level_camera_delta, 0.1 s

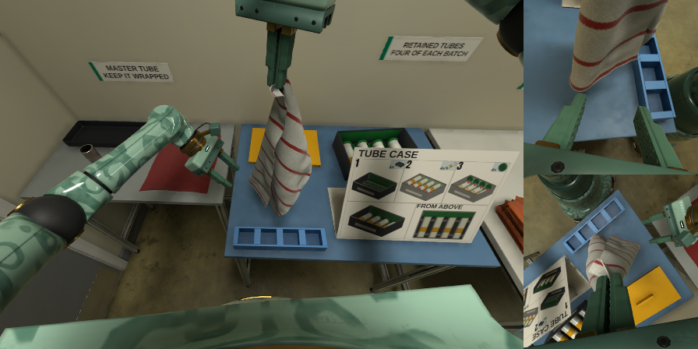R 23 179 309, -5 100 -8, -89 -1 46, 2. L -88 505 359, 64 74 -20, -29 -1 -96, 52. Base. Camera 679, 0 81 58, 100 0 0

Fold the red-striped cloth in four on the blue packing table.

R501500501500497500498 L500499502501502500500
